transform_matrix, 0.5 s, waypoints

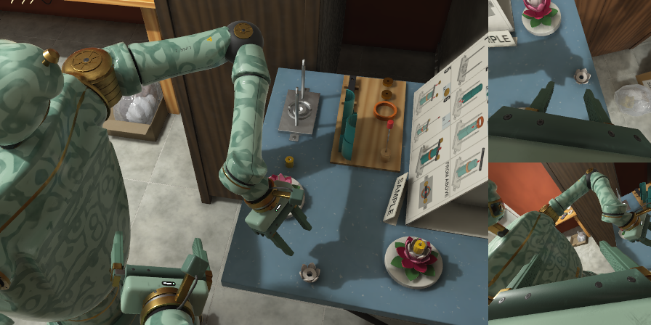R 344 -78 1223, -48 82 -31, 85 35 -40, 110. L 508 142 936, 53 -9 -84, -35 -93 -13, 57. Camera 629 -407 1946, -22 56 -80, 96 29 -7
right matrix: 0.217 0.848 -0.483 0.344 0.456 0.349 0.819 -0.078 0.863 -0.398 -0.311 1.223; gripper: 0.110
left matrix: 0.771 -0.352 0.531 0.508 -0.364 -0.927 -0.086 0.142 0.522 -0.127 -0.843 0.936; gripper: 0.057

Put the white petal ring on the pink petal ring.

right matrix: 0.217 0.848 -0.483 0.344 0.455 0.350 0.819 -0.078 0.864 -0.397 -0.310 1.223
left matrix: 0.830 -0.168 0.532 0.544 -0.145 -0.986 -0.085 0.104 0.539 -0.006 -0.843 0.912
